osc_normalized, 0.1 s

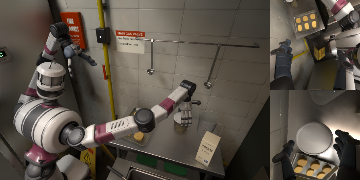R 653 -663 958, 2 -3 -100, -87 -50 0, 118, tips 0 -70 144, 23 64 147, 0 66 146, -23 63 147. L 431 -82 1275, 5 -42 -91, -95 25 -17, 126, tips 0 76 145, 23 -74 147, 0 -74 147, -23 -74 147. Camera -121 -729 1630, 74 40 -54, 47 -88 -1

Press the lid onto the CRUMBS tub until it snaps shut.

[0.000, 0.000, 0.000, 0.000, 0.000, 0.000, -0.89, 0.000, 0.007, 0.006, 0.000, 0.000, 0.000, 0.000, 0.000, 0.000, 0.000, 0.000, 0.000, 0.000, 0.000, 0.000, 0.000, 0.000, 0.000, -1.00, 0.000, 0.000, 0.000, 0.000, 0.000, 0.000, 0.000, 0.000, 0.000, 0.000, 0.000, 0.000]
